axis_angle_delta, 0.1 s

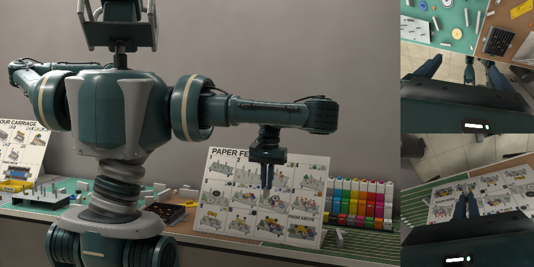R 303 -360 990, -1 0 -100, 4 100 0, 8. L 379 229 1114, 0 0 -100, -1 -100 0, 110. Base. Camera -1216 -680 1408, 93 33 -17, 34 -94 1

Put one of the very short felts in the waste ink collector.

right position: 0.2 5.7 1.1; rotation: 0.26 0.78 0.57 0.9; gripper: 0.0
left position: 0.0 0.0 0.0
base: 0.0 0.0 0.0
